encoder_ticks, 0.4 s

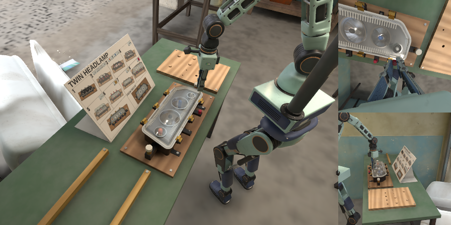R joints -42 19 19 120 -9 43 4, 243 342 143, 0 -1 -100, 88 -47 1, 14. Torso joints 393. Base. Camera -310 866 765, 56 -37 -74, -49 -87 6
1569,2262,2259,3409,1944,2540,2097,14,393,0,0,2048

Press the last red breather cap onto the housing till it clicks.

1439,2312,2281,3340,1923,2564,2253,0,393,0,0,2048
